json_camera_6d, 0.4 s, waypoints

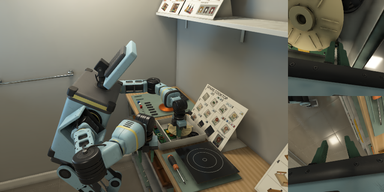R 11 302 1030, 4 90 43, 100 -4 -1, 44. L 221 245 1372, 3 91 42, 28 39 -88, 8. Base. Camera 855, -4 -91 -42
{"right": {"position": [0.011, 0.302, 1.030], "rotation": [-0.010, -0.427, 0.904, 0.999, -0.038, -0.007], "gripper": 0.044}, "left": {"position": [0.221, 0.245, 1.372], "rotation": [0.959, -0.144, 0.246, 0.283, 0.392, -0.875], "gripper": 0.008}, "base": [0.000, 0.000, 0.000]}

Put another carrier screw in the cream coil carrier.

{"right": {"position": [0.011, 0.302, 1.030], "rotation": [-0.010, -0.427, 0.904, 0.999, -0.038, -0.007], "gripper": 0.044}, "left": {"position": [0.221, 0.246, 1.373], "rotation": [0.959, -0.143, 0.246, 0.283, 0.392, -0.876], "gripper": 0.020}, "base": [0.000, 0.000, 0.000]}
